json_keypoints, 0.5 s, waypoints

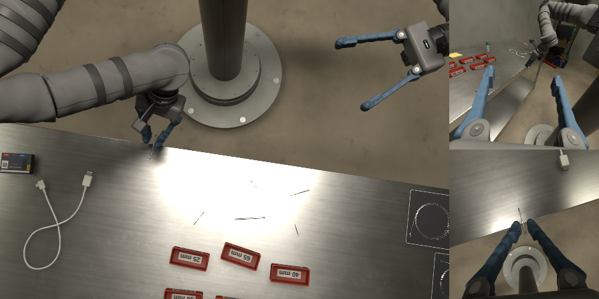R 369 -305 874, 32 -39 -86, -61 -79 13, 14. L 414 141 1054, 1 -99 -12, -100 -1 -1, 124. Camera 568 -181 1808, -12 3 -99, 32 95 -1
{"right": {"points": [330.0, -258.0, 977.5, 378.7, -291.4, 871.7, 358.3, -317.8, 876.0]}, "left": {"points": [412.8, 259.8, 1068.9, 342.2, 140.1, 1053.3, 486.2, 141.4, 1055.3]}}

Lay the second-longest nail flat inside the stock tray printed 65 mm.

{"right": {"points": [328.0, -252.8, 961.7, 379.3, -293.8, 859.9, 358.1, -319.4, 865.1]}, "left": {"points": [412.7, 260.0, 1068.9, 342.1, 140.2, 1053.3, 486.1, 141.6, 1055.3]}}
